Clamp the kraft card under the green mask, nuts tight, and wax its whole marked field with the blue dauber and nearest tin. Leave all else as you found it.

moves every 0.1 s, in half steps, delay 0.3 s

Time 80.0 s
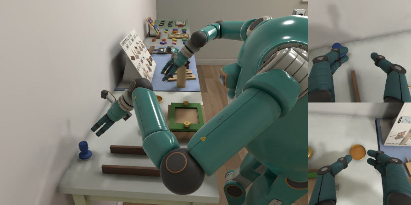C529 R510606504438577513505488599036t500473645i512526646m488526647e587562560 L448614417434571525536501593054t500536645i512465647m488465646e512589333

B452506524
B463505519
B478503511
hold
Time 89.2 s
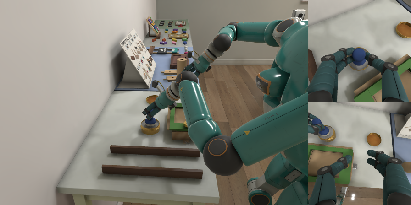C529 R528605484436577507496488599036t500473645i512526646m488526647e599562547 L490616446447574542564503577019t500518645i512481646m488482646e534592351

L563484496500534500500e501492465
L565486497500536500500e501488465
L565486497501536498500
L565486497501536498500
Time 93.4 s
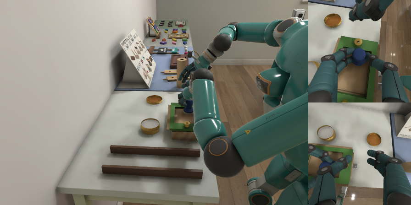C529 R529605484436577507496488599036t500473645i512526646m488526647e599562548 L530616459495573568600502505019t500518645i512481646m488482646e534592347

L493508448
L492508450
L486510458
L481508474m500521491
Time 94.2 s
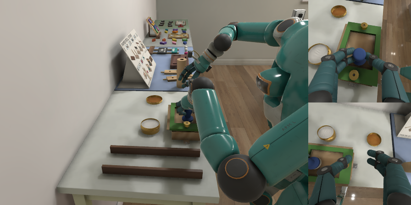C529 R529605484436577507496488599036t500473645i512526646m488526647e599562547 L525616443495573568600502505019t500519645i512482646m488483645e537590331

L503508552
L506508553
L507508552
L505508551e492500547
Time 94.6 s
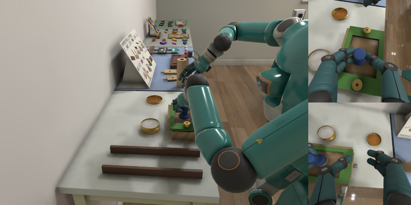C529 R529605484436577507496488599036t500473645i512526646m488526647e599562547 L524616451495573568600502505019t500518645i512482646m488483645e535590340

L498508543
L490508531
L482508511
L477508492
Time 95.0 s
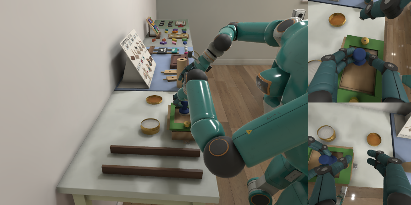C529 R529605484436577507496488599036t500473645i512526646m488526647e599562547 L525616461495573568600502505019t500518645i512482646m488483645e533590349

L480508471t500472486i500526487m500520492
L487508457
L493508448
L494510447
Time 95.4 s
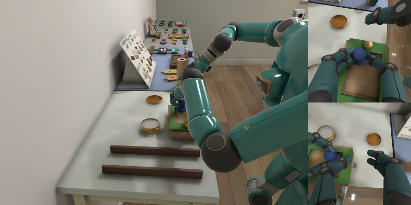C529 R529605484436577507496488599036t500473645i512526646m488526647e599562548 L521616460495573568600502505019t500518645i512482646m488483645e533589349

L494510447
L495510449
L496510456
L496510465
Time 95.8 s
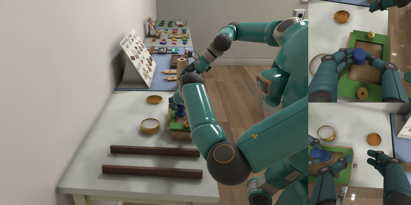C529 R529605484436577507496488599036t500473645i512526646m488526647e599562548 L520615450495573568600502505019t500518645i512482646m488483645e534589338

L497510479
hold
hold
hold
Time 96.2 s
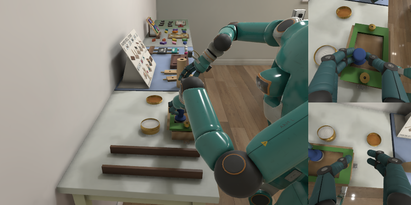C529 R529605484436577507496488599036t500473645i512526646m488526647e599562548 L519616443495573568600503505019t500518645i512482646m488483645e536589332

L499498497498498499500
L495486496496496498500
L484472493498490499500
L466466487500482500500
L445478477500474500500
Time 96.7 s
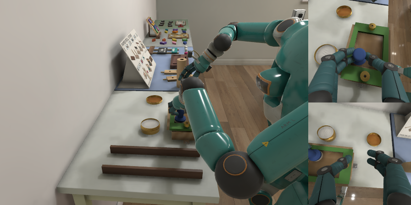C529 R529605484436577507496488599036t500473645i512526646m488526647e599562547 L519615443494574567600502506019t500518645i512482646m488483645e536588332

L426496469498470499500e501484483
L414504463500466500500e501488483
L410506461500464500500
L410510461500464500500
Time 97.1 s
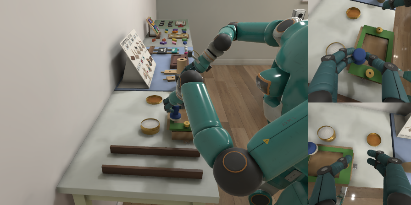C529 R529605484436577507496488599036t500473645i512526646m488526647e599562547 L510610439485574565598502521019t500518645i512482646m488483645e535584330

L407504462499464502500
L407506462499464502500
L409508463500464500500
L409508463500462500500
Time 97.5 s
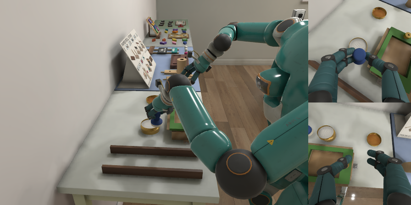C529 R528605484436577507496488599036t500473645i512526646m488526647e599562548 L490611430469574559589501545019t500518645i512482646m488483645e535584328

L409506463499462502500
L407506462499464502500e488490521
L409508463500464500500e487488525
L407506462500464500500
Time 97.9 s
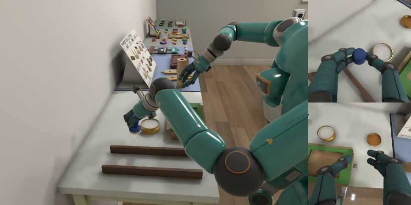C529 R529605484436577507496488599036t500473645i512526646m488526647e599562547 L470612422454574549574501568019t500518645i512482646m488483645e534584331

L407508462499464502500
L411506464499464502500t500471486i500527487m500519493
L417508466499466502500
L429514472499470502500
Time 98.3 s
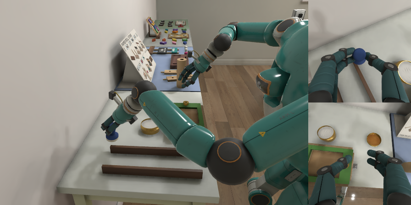C529 R529605484436577507496488599036t500473645i512526646m488526647e599562547 L450613413443574535553501585019t500518645i512482646m488483645e531581338

L447520480499478502500
L472524489499486502500
L491524496499492502500
L498514499
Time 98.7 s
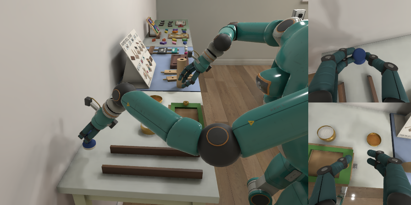C529 R529605484436577507496488599036t500473645i512526646m488526647e599562547 L433616406436574521532502595019t500518645i512482646m488483645e528579348

L500506500
hold
hold
hold
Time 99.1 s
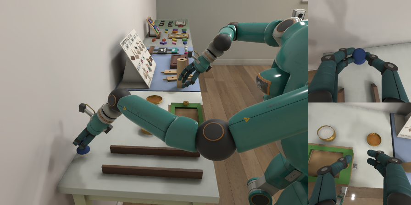C529 R529605484436577507496488599036t500473645i512526646m488526647e599562547 L430619405434573517527502596019t500518645i512482646m488483645e528580350

L500506500500500496500
L500514500500500491500
L499518502501500489500
L498520499501500489500
L500520500
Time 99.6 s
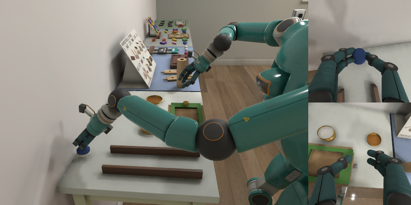C529 R529605484436577507496488599036t500473645i512526646m488526647e599562547 L430621405436575517527502596019t500518645i512482646m488483645e528580352

L500516500499500497500
L501510498
hold
hold
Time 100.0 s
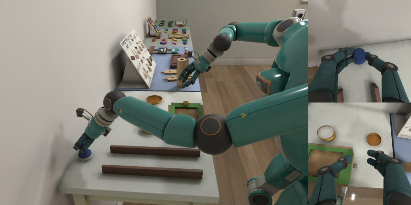C529 R529605484436577507496488599036t500473645i512526646m488526647e599562547 L430625405440578517528500596019t500518645i512482646m488483645e528580355

hold
Lt500485494i500514494m500510497
Lt500501500i500501500m500501500
Lt500501500i500499500m500499500
Lt500502500i500498500m500497500
Lt500503500i500497500m500496500
Lt500508500i500492500m500491500
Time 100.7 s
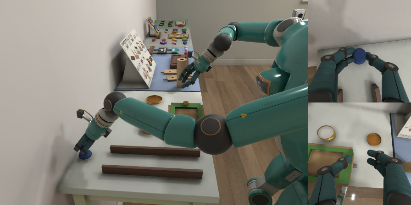C529 R529605484436577507496488599036t500473645i512526646m488526647e599562547 L430625405440579517527500596022t500521646i512481646m488482646e528580354

Lm500493501
hold
hold
Lm500499500
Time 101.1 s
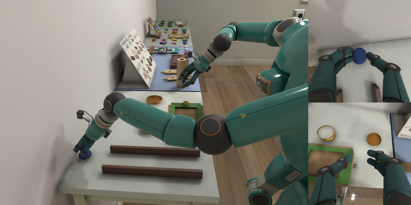C529 R529605484436577507496488599036t500473645i512526646m488526647e599562547 L430626405441579517527500596036t500527646i512474646m488475646e528580355

L504494500t500508500i500492501m500491500
L510486498t500510500i500490501m500489500e499494482
L519474493i500491500e500492467
L528460491
L535450490
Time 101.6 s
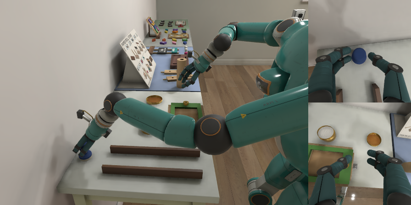C529 R528605484436577507496488599036t500473645i512526646m488526647e599562548 L431625405441579517527500596047t500533646i512469647m488469647e528580353

L535438490
L535432490
L534430489
L528438491
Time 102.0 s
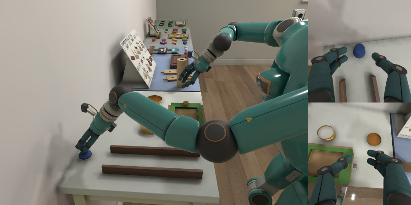C529 R529605484436577507496488599036t500473645i512526646m488526647e599562548 L437615403440578517527500596059t500539646i512462646m488463647e528578344

L520456494
L511476496
L504490500
hold
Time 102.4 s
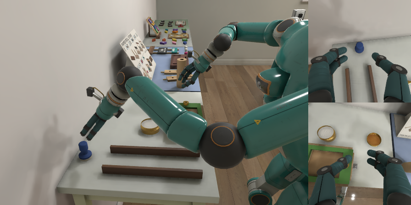C529 R529605484436577507496488599036t500473645i512526646m488526647e599562548 L444602401440579517527500596059t500539646i512462646m488462647e528574338

hold
hold
hold
hold
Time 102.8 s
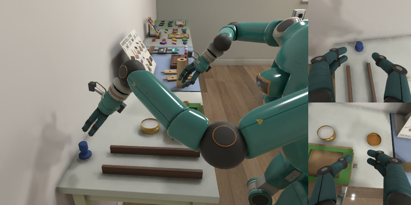C529 R529605484436577507496488599036t500473645i512526646m488526647e599562548 L445600401441579517527500596059t500539646i512462646m488462647e528574338

hold
hold
hold
hold
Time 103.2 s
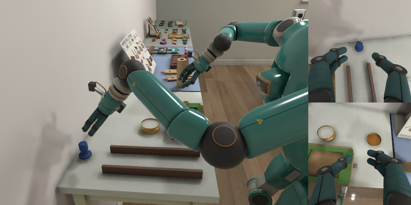C529 R529605484436577507496488599036t500473645i512526646m488526647e599562547 L445600401441579517528500596059t500539646i512462646m488462647e528574338

hold
hold
hold
hold
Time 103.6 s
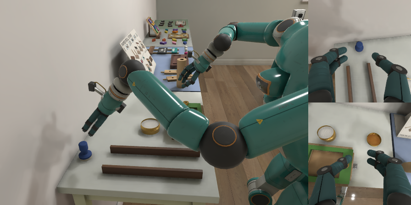C529 R529605484436577507496488599036t500473645i512526646m488526647e599562547 L445600401441579517528500596059t500539646i512462646m488462647e528574338

done
